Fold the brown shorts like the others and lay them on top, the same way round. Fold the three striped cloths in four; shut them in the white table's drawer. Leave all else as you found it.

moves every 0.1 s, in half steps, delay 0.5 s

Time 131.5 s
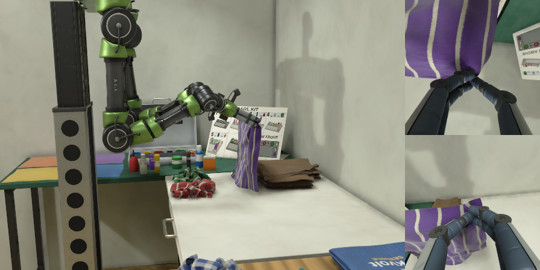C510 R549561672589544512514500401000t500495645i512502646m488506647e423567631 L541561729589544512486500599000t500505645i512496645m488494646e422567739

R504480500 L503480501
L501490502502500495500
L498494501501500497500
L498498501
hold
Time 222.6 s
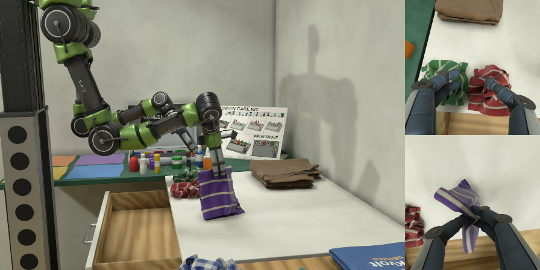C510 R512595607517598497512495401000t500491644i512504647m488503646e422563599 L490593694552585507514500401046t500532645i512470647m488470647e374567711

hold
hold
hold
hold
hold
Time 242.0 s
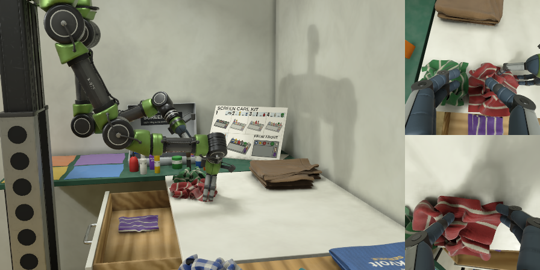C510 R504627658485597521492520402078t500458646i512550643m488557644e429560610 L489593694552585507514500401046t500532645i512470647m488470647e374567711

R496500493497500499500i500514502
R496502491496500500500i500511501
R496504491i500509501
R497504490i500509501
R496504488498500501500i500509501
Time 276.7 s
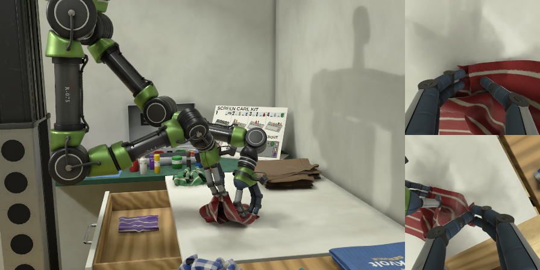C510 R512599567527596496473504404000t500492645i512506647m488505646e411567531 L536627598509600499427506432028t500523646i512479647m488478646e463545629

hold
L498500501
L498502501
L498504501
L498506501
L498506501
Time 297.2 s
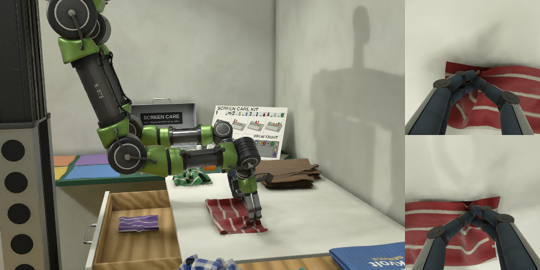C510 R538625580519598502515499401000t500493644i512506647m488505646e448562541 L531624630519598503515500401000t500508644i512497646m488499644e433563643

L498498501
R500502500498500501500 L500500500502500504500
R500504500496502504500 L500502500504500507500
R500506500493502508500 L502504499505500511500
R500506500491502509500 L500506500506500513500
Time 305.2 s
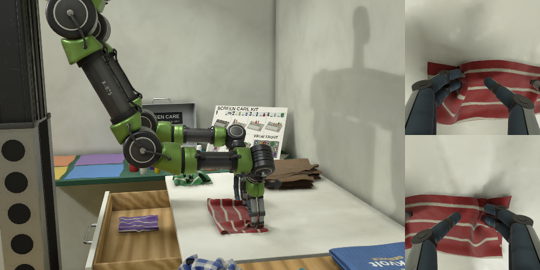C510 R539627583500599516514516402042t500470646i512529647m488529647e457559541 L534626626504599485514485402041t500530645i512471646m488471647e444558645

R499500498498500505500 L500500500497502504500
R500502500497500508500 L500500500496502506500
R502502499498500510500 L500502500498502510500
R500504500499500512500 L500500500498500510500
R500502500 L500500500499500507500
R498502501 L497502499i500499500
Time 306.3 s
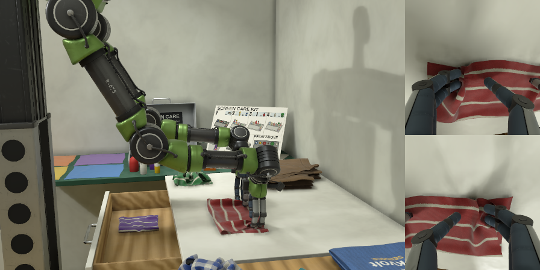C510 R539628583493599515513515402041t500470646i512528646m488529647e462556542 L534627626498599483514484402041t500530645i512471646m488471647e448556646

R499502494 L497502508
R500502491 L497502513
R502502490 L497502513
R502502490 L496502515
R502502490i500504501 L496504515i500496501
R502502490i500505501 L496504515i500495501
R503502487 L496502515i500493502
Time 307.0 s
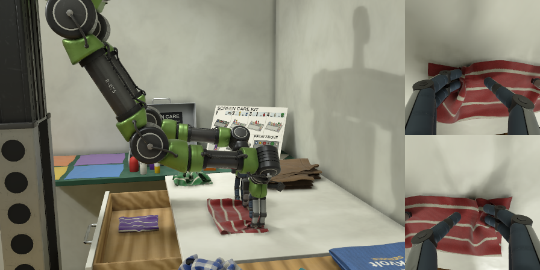C510 R539628583493599515513515402041t500470646i512527646m488529647e462556542 L534628626497599483514484402041t500530645i512473646m488471647e449556646

R503502487i500506502 L496502515i500492502
R503502487i500507502 L496502515i500491502
R504504489i500508502 L496504515i500490502
R504504489 L496504515i500489502
R502504490i500509502 L496504515
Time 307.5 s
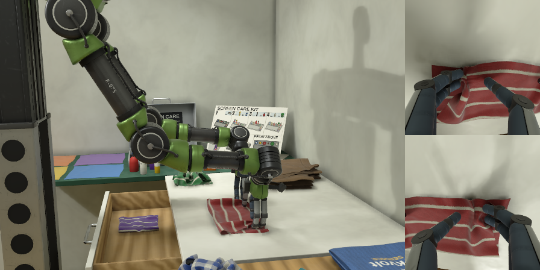C510 R540628581493599515513515402040t500470646i512526646m488529647e463556541 L534628629498599483514484402039t500530645i512475646m488471647e449555647

R501504488 L497504517i500488502
R501504488i500510502 L497504517i500487502
R503504487i500511502 L497504517
R503504487 L495504516i500487502
R503504487i500512502 L495504516i500487502
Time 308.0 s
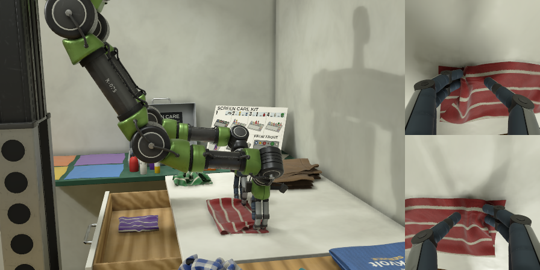C510 R541628579493599515513516402040t500470646i512526646m488529647e464555540 L533628632498599483514484402040t500530645i512475646m488471647e449555648

Li500487502
Ri500512502
Li500487503
Ri500512502
Ri500513502
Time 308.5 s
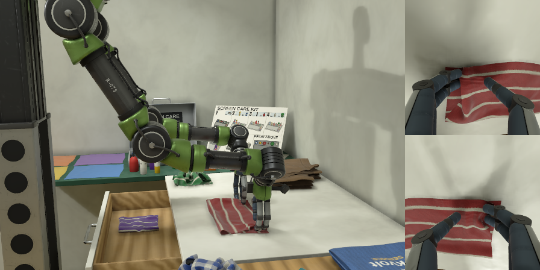C510 R542628578493599515513515402040t500470646i512527646m488529647e465555540 L533628635498599483514484402041t500530645i512473646m488471647e449555649

Li500487502
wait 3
L499506503
Ri500513502 L501504506
L504504509
L505504511i500487502
L505504511
L505504511
L508504512
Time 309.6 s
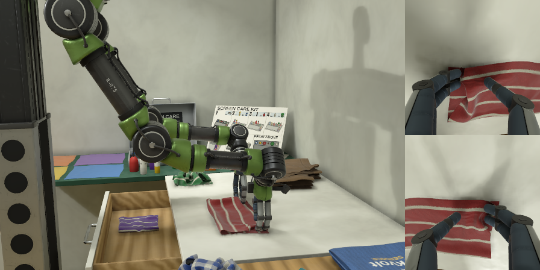C510 R542628577493599515513515402041t500470646i512529646m488529647e465555540 L533628636498599484514484402041t500530645i512471647m488471647e449555649

L508504512
hold
L501504506i500489502
hold
L499504503
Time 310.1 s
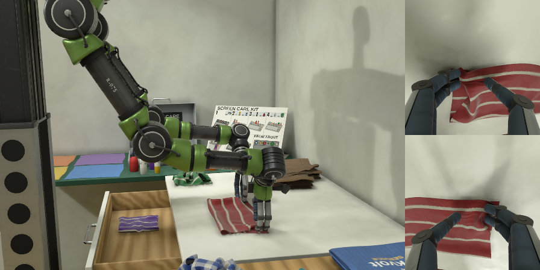C510 R542627577493599515513515402042t500470646i512529646m488529647e465555540 L535627638497599484514484402042t500530645i512470647m488471647e451554650

Li500490501
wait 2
R496490497t500495500i500517501m500505500 L498490501t500497500i500500501m500503500
R496474497i500518501 L496476502t500493499i500505499m500506499
R497458499499500498500i500517500 L496454504501498497500t500498501i500504500m500503500
R495448503496502497500t500498500i500502500 L493438508504498491500t500494499i500507498m500506499
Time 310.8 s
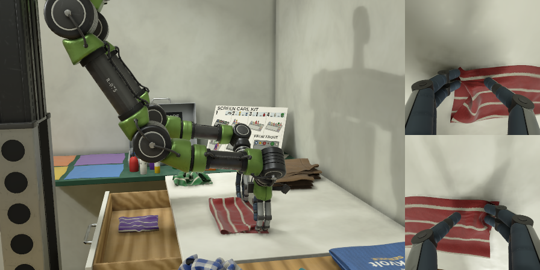C510 R542627577493599515513515402042t500470646i512529646m488529647e465555540 L536627639497599484514484402042t500530645i512470647m488471647e453553651

R489448514495502494500i500491499 L480436514507498483500t500501501i500502500m500499500
R481456525494502492500i500488499 L469442522511498477500m500499500
R474468538493504490500 L454450530513498473500
R470476547493504490500 L446454536515498472500t500502500
R466482553491504491500 L441456538516498470500
R465486555491504491500 L439456539516498470500
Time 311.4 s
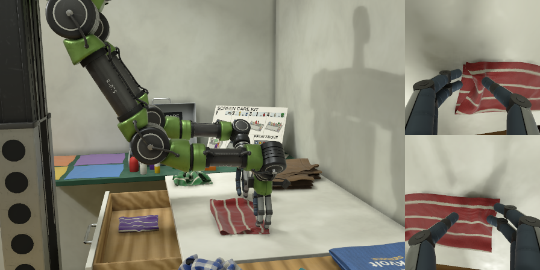C510 R542623577493599514513515402057t500466646i512546647m488533647e463556539 L536623640498599484514484402035t500526645i512473647m488475646e449555651

R467492555492504493500 L438456538514498470500
R466496553494502496500 L437454536511498472500
R467500550495502498500 L437452531511498472500
R467502550495502503500 L437452531509498473500
R467504550495502503500 L436454528509498473500
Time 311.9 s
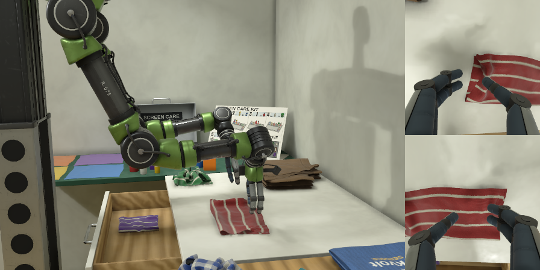C510 R537615584500600509511508401052t500465646i512535646m488533647e455560542 L528611646518598494513491401035t500526646i512474647m488475646e431563648

R467506550495502503500 L436456528509498473500
R471508546496502502500 L442460522507498479500
R478508536 L453468517506500481500
R486504521 L471480510504500489500
hold
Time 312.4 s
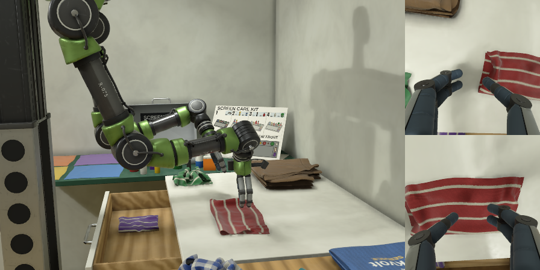C510 R531615595503600503509503400052t500465646i512535646m488533647e450561545 L516601654538593502514497401036t500527646i512474647m488475646e411567645

R496500502 L496496500
hold
hold
hold
R501520497498504501500
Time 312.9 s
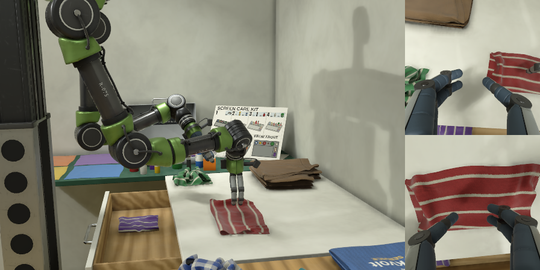C510 R525616604501600500508500400052t500465646i512535646m488533647e449561548 L505594659552585507514499401036t500527646i512474647m488475646e397567639

R505542493498508501500
R507560492496510500500
R509562491497510499500
R506544495
hold
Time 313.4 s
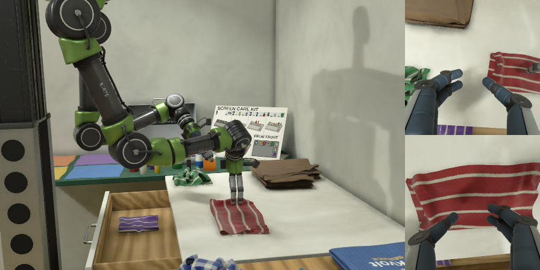C510 R525616604501600501508500400052t500465646i512535646m488533647e448561548 L505593659552585507514500401036t500527646i512474647m488475646e396567639

R499506498
R497500499500500500500
hold
hold
R500500500
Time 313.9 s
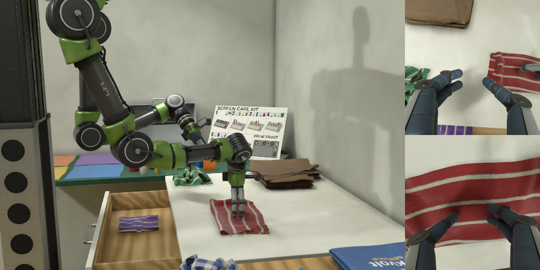C510 R527627603501600498502498400052t500465646i512535646m488533647e450561548 L505593659552585507514500401036t500527646i512474647m488475646e396567639

R499502498
R499504498
R497506499
R497508499
R497508499
R497508499t500499500
hold
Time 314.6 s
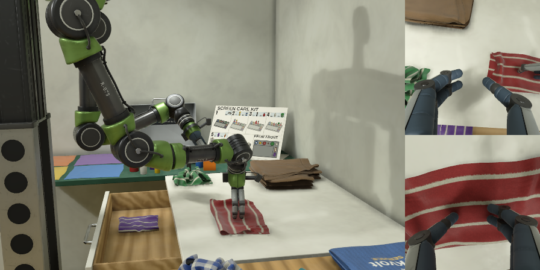C510 R527628603501600498502498400052t500465646i512535646m488533647e450561548 L505593659552585507514500401036t500527646i512474647m488475646e396567639

hold
Ri500499500
R499504498t500498500
hold
hold
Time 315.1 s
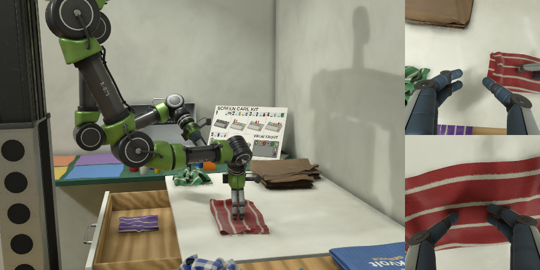C510 R527629603501600499502499400051t500466645i512535646m488534647e450561548 L505593659552585507514500401036t500527646i512474647m488475646e396567639

R496504497t500503501i500496500m500496500
Rt500504500i500495500m500495500
hold
Rt500505500i500495500m500495500
Ri500495500m500495500
Rt500504500i500495500
Rt500504500i500495500m500495500
Rt500504500i500495500m500496500
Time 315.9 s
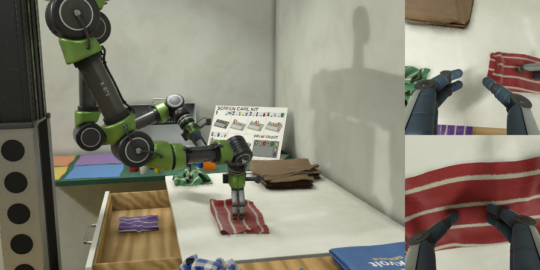C510 R527629603501600499502499400048t500467645i512532647m488532646e450561548 L505593659552585507514500401036t500527646i512474647m488475646e396567639

Rt500504500i500495500m500496500
Rt500504500i500495500m500496500
Rt500504500i500495500m500496500
Ri500495500m500496500
Rt500504500i500495500m500496500
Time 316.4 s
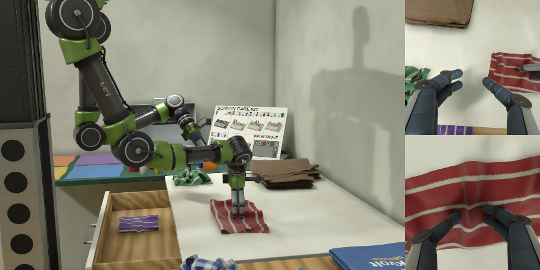C510 R527629603501600499502499400038t500471645i512527646m488526646e450561548 L505593659552585507514500401036t500527646i512474647m488475646e396567639

R497506499i500495500m500496500
Rt500503500i500495500m500496500
Rt500503500i500495500m500496500
R498504496t500503501i500495500m500496501
Rt500503501i500495500m500496501
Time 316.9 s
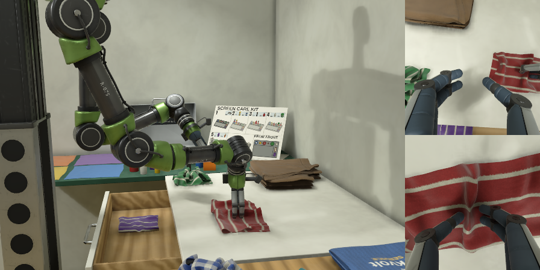C510 R527629603501600499502499400026t500477645i512520646m488520646e450561548 L505593659552585507514500401036t500527646i512474647m488475646e396567639

Rt500503500i500495500m500496500
Rt500505500i500495500m500495500
Ri500495500m500495500
Rt500504500i500495500m500495500
Rt500504500i500495500m500495500
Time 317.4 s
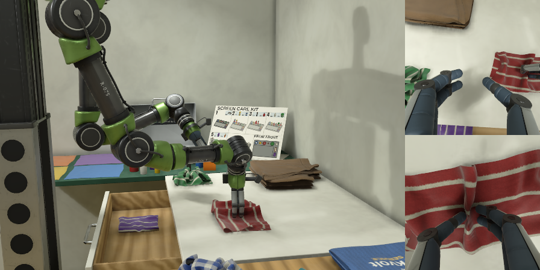C510 R527629603501600499502499400016t500481645i512513646m488514646e450561548 L505593659552585507514500401036t500527646i512474647m488475646e396567639

Rt500504500i500495500m500495500
Rt500504500i500494500m500495500
Rt500499500m500494499
Rt500507497i500494497m500494497
Rt500520491i500484492m500485493
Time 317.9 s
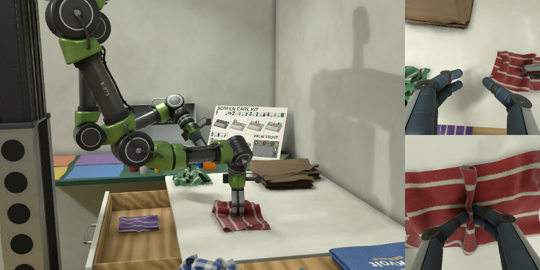C510 R527629603501600499502499400005t500485645i512507647m488509647e450561548 L505593659552585507514500401036t500527646i512474647m488475646e396567639

R497504499t500531483i500477486m500477487
R496504497t500533480i500475484m500475485
R496504497
hold
hold
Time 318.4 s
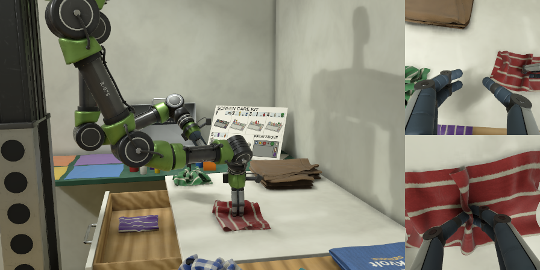C510 R527628603501600499502499400001t500486646i512503648m488505647e450561548 L505593659552585507514500401036t500527646i512474647m488475646e396567639

R496506497
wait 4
R496504497
hold
R496506497
hold
hold
hold
R496504497
hold
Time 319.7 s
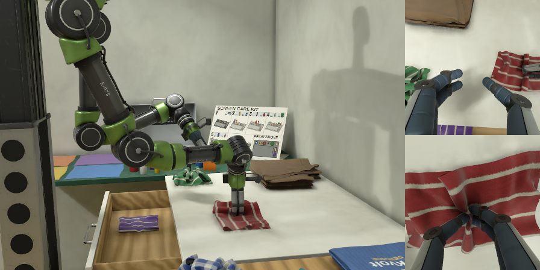C510 R527629603501600499502499400000t500488645i512502646m488504646e450561548 L505593659552585507514500401036t500527646i512474647m488475646e396567639

R496506497
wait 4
R496504497
hold
R496506497
hold
hold
R497492499
R496482497
R496466497501500497500
R496452497
R497442499
R497440499502500499500
R497440499502500499500
R497442499503498496500
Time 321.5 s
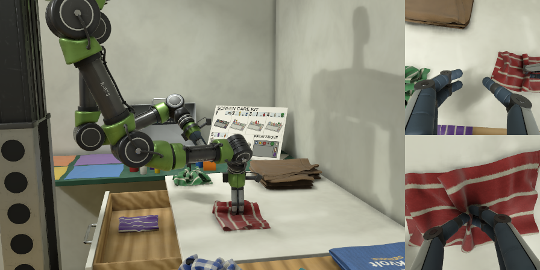C510 R527627603501600498502498400000t500488645i512502646m488503646e450561548 L505593659552585507514500401036t500527646i512474647m488475646e396567639

R497440499502498495500
R495440498501498493500
R492440497502500490500
R489440496502500490500
R487442496502500490500
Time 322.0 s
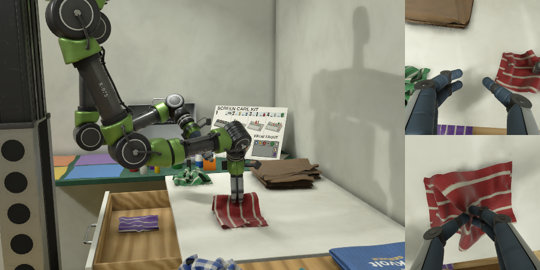C510 R527616603503600500502500400000t500488645i512502646m488503646e448561547 L505593659552585507514500401036t500527646i512474647m488475646e396567639

R484442495502500490500
R479444495502500490500
R479444493501500488500
R481452494500498491500
R484462495501498493500
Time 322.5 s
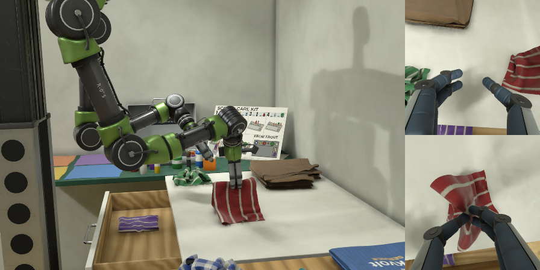C510 R526604603509600501503501400000t500488645i512502646m488503646e446562546 L505593659552585507514500401036t500527646i512474647m488475646e396567639

R489476496
hold
hold
hold
hold
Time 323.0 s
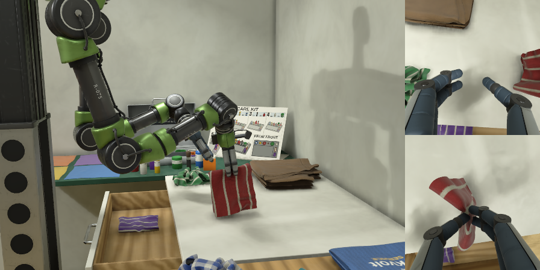C510 R522593602516599502504501400000t500488645i512502646m488503646e441564545 L505593659552585507514500401036t500527646i512474647m488475646e396567639

B498504500
B492515500
B484530500
B477542499
B474547499
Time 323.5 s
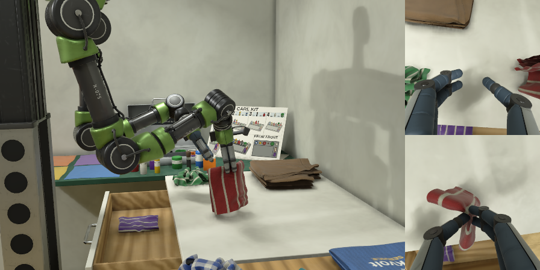C510 R521591601517599502504502400000t500488645i512502646m488503646e441564544 L505593659552585507514500401036t500527646i512474647m488475646e396567639

B474546500
B478539500
B485527500
B494512500
hold
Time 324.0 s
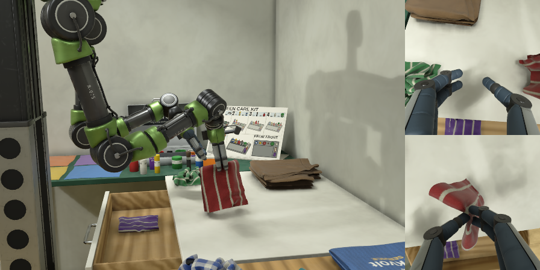C510 R513591613517599503504502400000t500488645i512502646m488503646e433564554 L496593670552585507514500401036t500527646i512474647m488475646e389567649

hold
hold
hold
hold
hold
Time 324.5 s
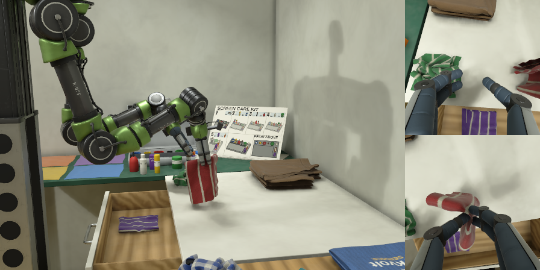C510 R502590628517598502504501400000t500488645i512502646m488503646e421564570 L485593685552585507514499401036t500527646i512474647m488475646e377567665

hold
hold
hold
hold
hold
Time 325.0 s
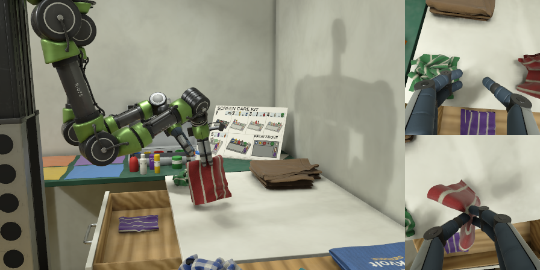C510 R502590627517599502504502400000t500488645i512502646m488503646e422564570 L486593684552585507514500401036t500527646i512474647m488475646e377567664

hold
hold
hold
hold
hold
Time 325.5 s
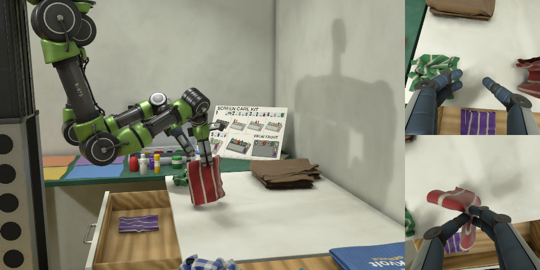C510 R503591627517599502504502400000t500488645i512502646m488503646e422564570 L486593684552585507514500401036t500527646i512474647m488475646e377567665

hold
hold
hold
hold
hold
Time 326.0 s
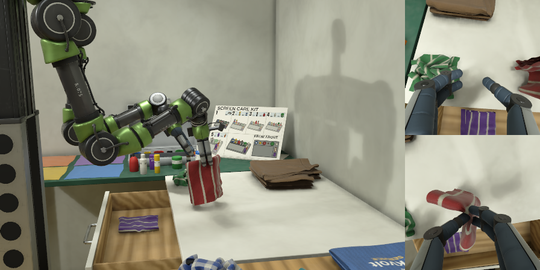C510 R503591627517599502504502400000t500488645i512502646m488503646e422564570 L486593684552585507514500401036t500527646i512474647m488475646e377567665

hold
hold
hold
hold
hold
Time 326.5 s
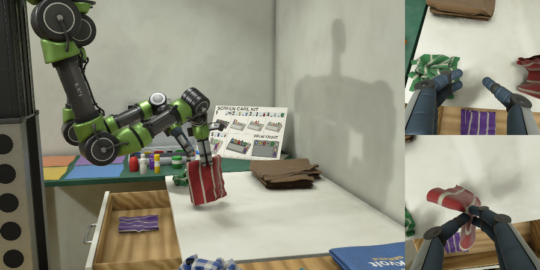C510 R502591627517599502504502400000t500488645i512502646m488503646e422564570 L486593684552585507514500401036t500527646i512474647m488475646e377567665

hold
hold
hold
hold
hold
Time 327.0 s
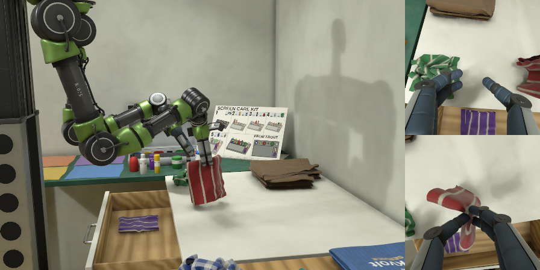C510 R503591627517599502504502400000t500488645i512502646m488503646e422564570 L486593684552585507514500401036t500527646i512474647m488475646e377567665

hold
hold
hold
hold
R481498498502500499500
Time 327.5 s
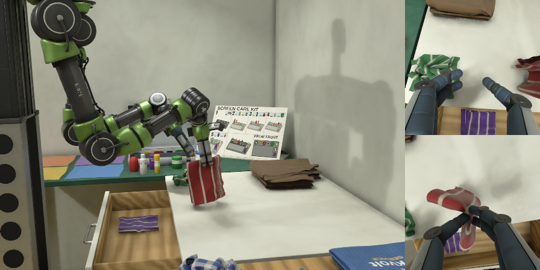C510 R503591627517599502504502400000t500488645i512502646m488503646e422564570 L486593684552585507514500401036t500527646i512474647m488475646e377567665

R463496498505502497500
R437496500509502496500
R420496500512502496500
R409498501512502496500
R405498503513502496500
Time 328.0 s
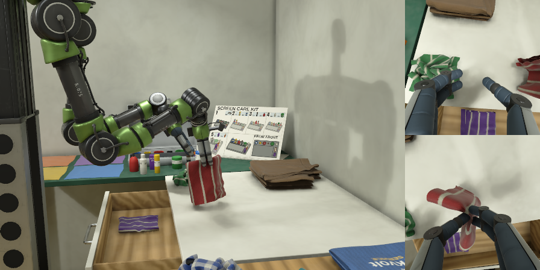C510 R502591627517599502504502400000t500488645i512502646m488503646e422564570 L486593684552585507514500401036t500527646i512474647m488475646e377567665

R406498504513504496500
R405500507514504497500i500476485
R407500506513502500500
R406504509515502504500
R406506509516500505500
